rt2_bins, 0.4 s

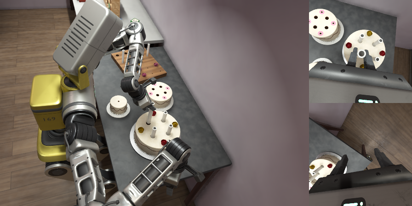R 360 -404 269, 12 -8 -99, -57 -82 0, 80. L 377 -14 232, 59 4 -81, 7 -100 0, 20. Base. Camera 105 -681 1062, 26 62 -74, 96 -23 14

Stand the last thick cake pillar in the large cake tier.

0 128 128 128 128 128 128 70 128 128 104 128 128 128 228 128 128 128
